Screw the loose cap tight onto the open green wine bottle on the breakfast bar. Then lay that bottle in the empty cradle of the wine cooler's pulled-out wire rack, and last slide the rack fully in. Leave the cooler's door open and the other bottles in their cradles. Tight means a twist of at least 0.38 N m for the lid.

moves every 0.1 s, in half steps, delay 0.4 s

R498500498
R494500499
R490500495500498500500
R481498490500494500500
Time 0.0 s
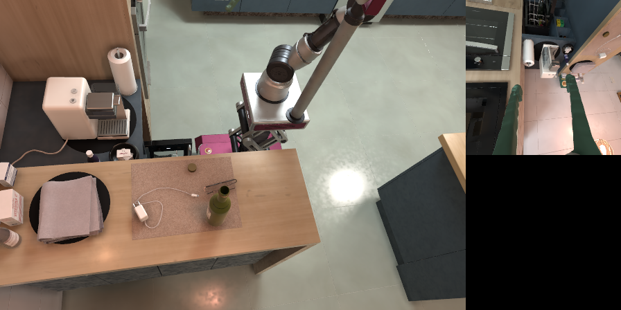C561 R516698510429564470544508411096e627661481

R472498482500492500500
R462498473500490502500
R452498462498486502500e514504521
R447498450498482502500e508502527
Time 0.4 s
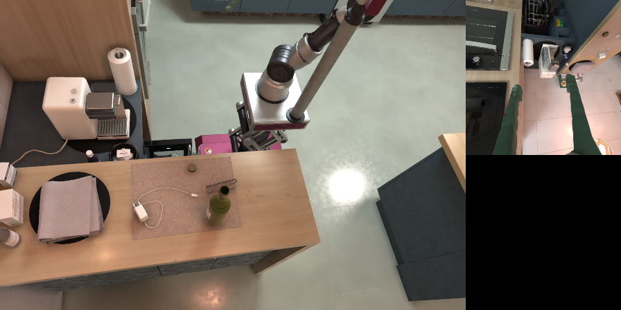C561 R515698509429564469546508412096e626661482

R441500441498480504500e502500528
R436502429498478504500e498498526
R434502413496476504500e490496527
R437506401496474504500e488496525
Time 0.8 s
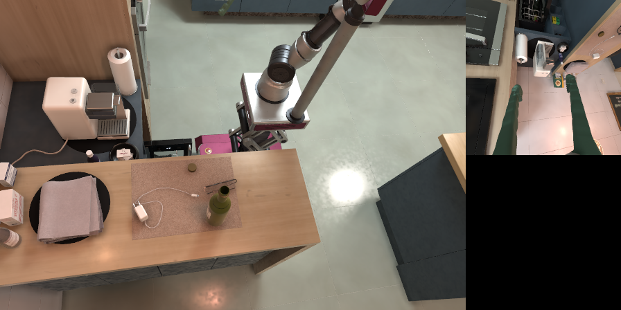C561 R506698500432563461555508417096e620658487

R440508389496472504500e484496523
R445512372496472504500e480496522
R452516362496472502500e477498516
R463520351494470503500e475498510
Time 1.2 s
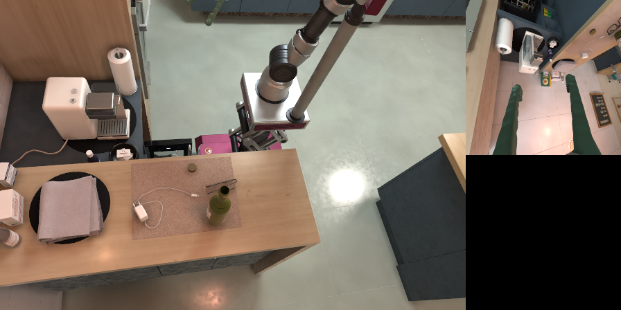C561 R492699482439560449569509428096e609654494

R476524343494470503500e474498504
R491528334494470501500e474498498
R507530333494470501500e477498492
R523534333496472500500e477500486
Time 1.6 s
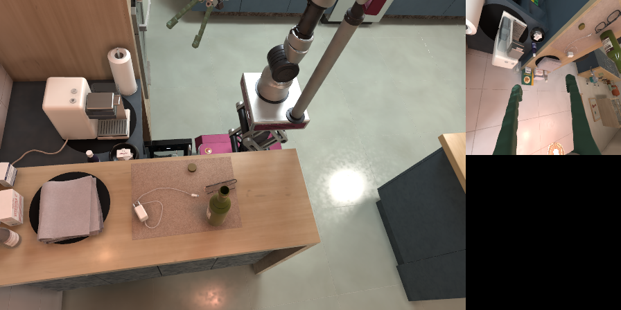C561 R482703452452558435583508445096e592652496

R542534340496474498500
R565536344496474498500
R585536350496474500500
R605532366496476500500
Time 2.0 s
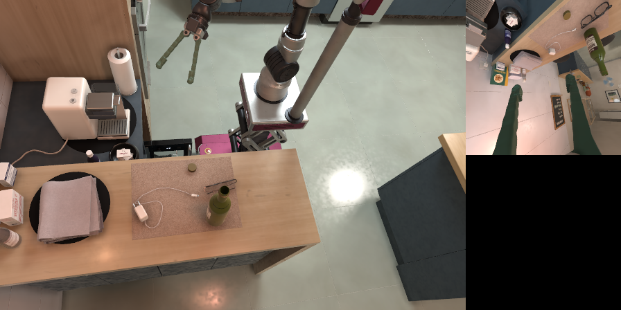C561 R481710415468557424594506465096e579651491

R626526383498478500500e459512441
R613530390500480500500e456514434
R583542396500482498500e456516430
R563542412500486496500e460518433
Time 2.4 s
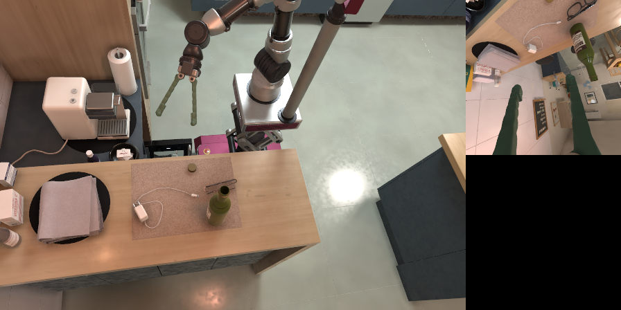C561 R491721382485556419599502483096e574652484

R554538431500488496500e471516442
R553530445500488498500
R557518459500490498500
R556508475500494500500
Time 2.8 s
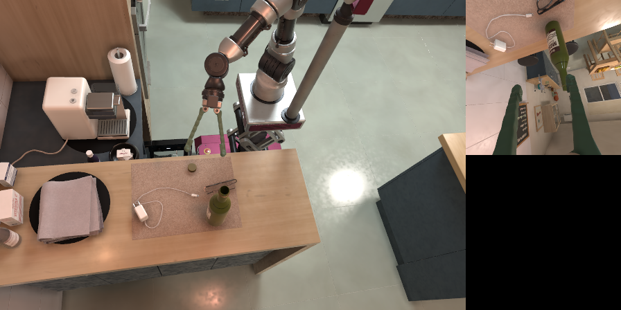C561 R512728360496557418600502497096e569654473

R541502486
R511502493
hold
hold
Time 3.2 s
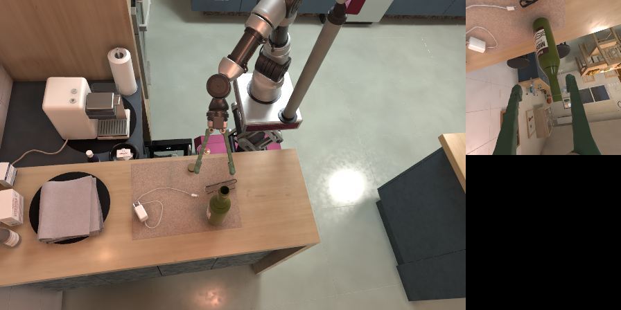C561 R522734350503557418600500504096e569655468

R508498501
R510498501500498500462
R505502492
R504504480
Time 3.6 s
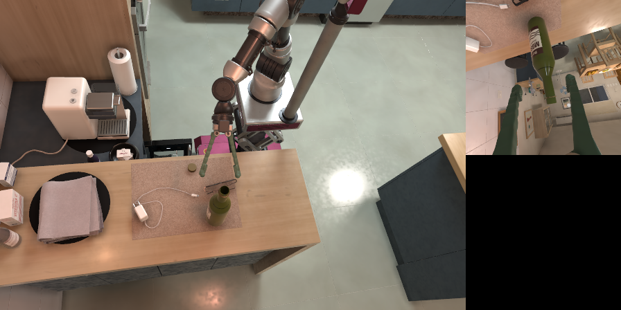C561 R522734349503557418600500504096e569655468

R515508461
R521512446
R517510440
R511508447
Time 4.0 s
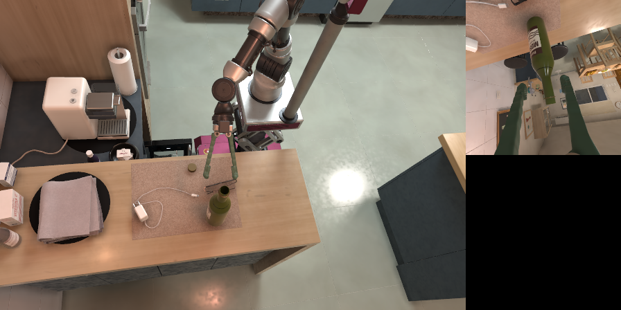C561 R523735347504557418600500505058e568656466

R509504463
R506500479
R505496490
hold
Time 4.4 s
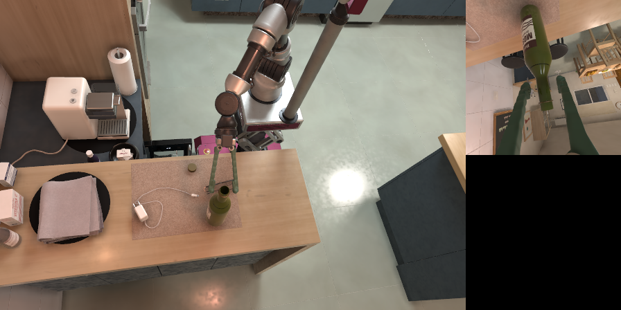C561 R525737335504558418600500505058e566659458

hold
R504500502500500502460
R504500502500500502460
R504498500500500500460
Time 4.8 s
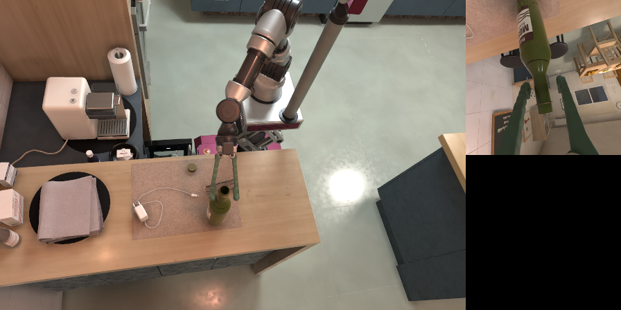C561 R526737332504557418600500505058e565660456

R504498500500500500463
hold
hold
hold
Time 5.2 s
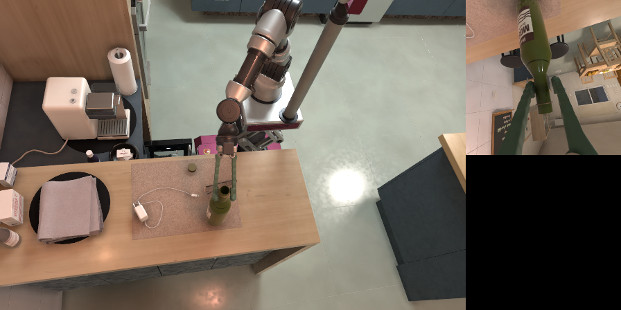C561 R526737332504558418600500505027e565660456

R504492500
R504486500
R506472501
R511458507
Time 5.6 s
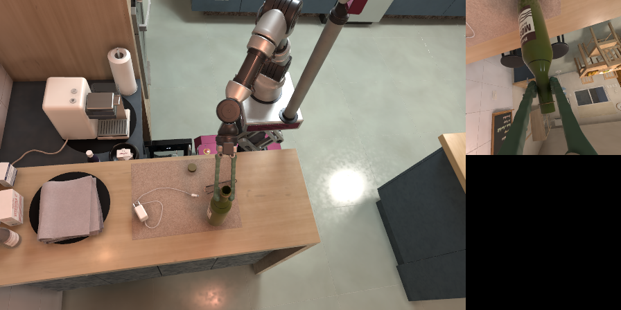C561 R526737332503558418600501505027e565660456

R520450516498498500500
R530442525
R543444536498496500500
R559450549498492500500
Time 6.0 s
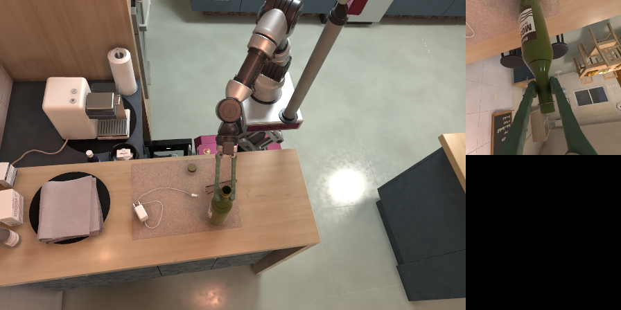C561 R526734333504558419600500505027e567659457

R574460560498488500500
R582470567498484500500
R584484567500482500500
R578494563500482500500
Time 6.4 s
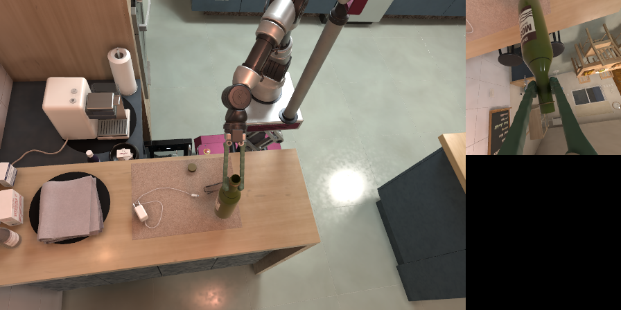C561 R535724340507558419600500508027e573655467

R571508558500482500500
R563518551500484500500
R550526540500488500500
R541534533500490500500
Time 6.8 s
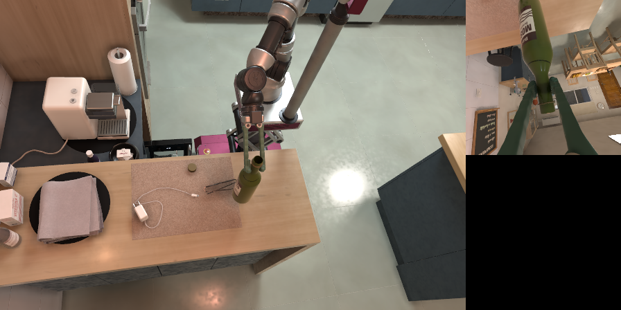C561 R551721354517558420598500520027e580652482

R528534524
R519530514
R511518507
R508508505
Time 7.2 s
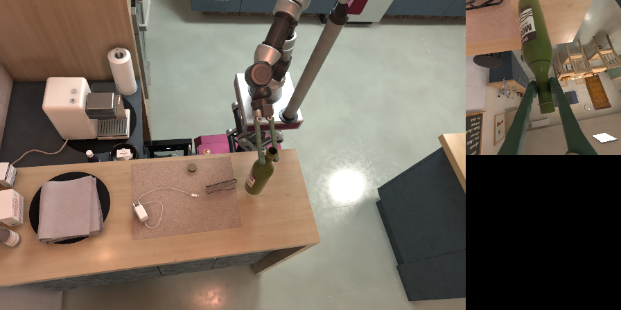C561 R562728363524557421596500529027e583651487

R507500505
R504496504
hold
hold
